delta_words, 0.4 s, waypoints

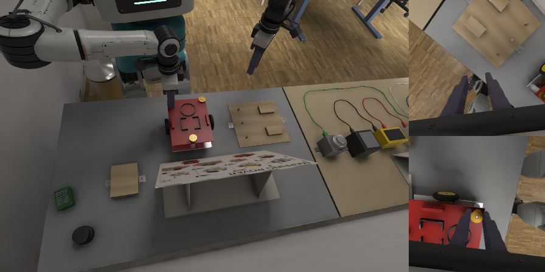R -64 624 471, 0 100 0, -15 0 99, 25. L 247 553 607, 0 100 0, -50 0 -87, 38. Base. Camera 736, 9 88 46, 99 -10 0

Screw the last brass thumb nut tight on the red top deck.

R down 1 cw 52 close 25 L right 0 B500500500
